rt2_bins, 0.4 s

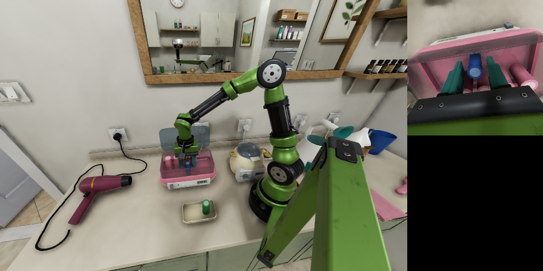R 353 112 913, 0 0 -100, 70 71 0, 44. Camera 33 428 1366, 49 -67 -55, -81 -59 0

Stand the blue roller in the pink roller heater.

0 122 134 186 128 127 128 35
